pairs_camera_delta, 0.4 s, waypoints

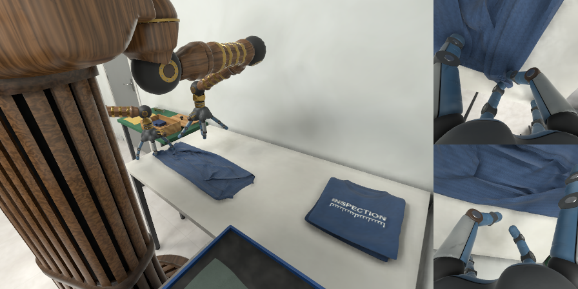R -80 -61 1313, 9 88 47, -23 -44 87, 29, tips 0 -25 179, 145 0 159, 0 24 179, -146 0 157. L -400 56 1410, 11 89 45, 36 39 -85, 0, tips 0 15 177, 116 0 177, -1 -6 179, -116 0 177. Base. Camera 694, -8 -88 -47

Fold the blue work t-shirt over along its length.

R: position x=-12 y=-11 z=+25 rotation rx=-0.2 ry=-0.4 rz=-0.2 grip=+15 thumb thumb_x=+0 thumb_y=-7 thumb_z=+0 index index_x=+2 index_y=+0 index_z=-1 middle middle_x=+0 middle_y=+8 middle_z=+0 ring ring_x=+0 ring_y=+0 ring_z=+0 | L: position x=-2 y=-10 z=-7 rotation rx=+8.0 ry=+4.5 rz=+3.3 grip=-1 thumb thumb_x=+0 thumb_y=-20 thumb_z=-13 index index_x=+0 index_y=+0 index_z=+0 middle middle_x=+1 middle_y=+34 middle_z=-27 ring ring_x=+0 ring_y=+0 ring_z=-1 | base forward=+0 left=+0 turn_left=+0.0
